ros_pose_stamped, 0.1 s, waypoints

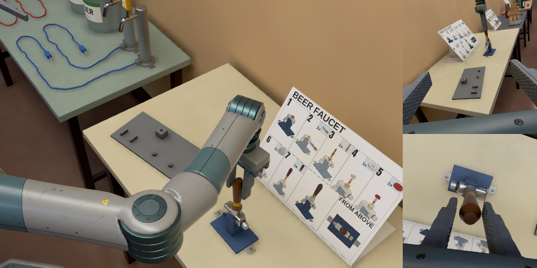R 661 -440 207, 0 0 -100, -14 99 0, 41. L 408 356 329, 43 -89 -16, -90 -42 -9, 128. Base. Camera 143 -991 1209, 40 55 -73, 81 -59 0
right_pose: {position: {x: 0.6606, y: -0.4402, z: 0.2067}, orientation: {x: 0.072, y: -0.997, z: 0.001, w: 0.001}}
right_gripper: {position: 0.0409}
left_pose: {position: {x: 0.4083, y: 0.3563, z: 0.3291}, orientation: {x: 0.625, y: -0.433, z: 0.566, w: 0.318}}
left_gripper: {position: 0.1280}
base: {forward: 0.0000, left: 0.0000, turn_left: 0.000}

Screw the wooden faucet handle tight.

right_pose: {position: {x: 0.6605, y: -0.4403, z: 0.2060}, orientation: {x: 0.106, y: -0.994, z: 0.001, w: 0.002}}
left_pose: {position: {x: 0.4085, y: 0.3571, z: 0.3287}, orientation: {x: 0.625, y: -0.433, z: 0.567, w: 0.318}}
base: {forward: 0.0002, left: -0.0004, turn_left: 0.001}
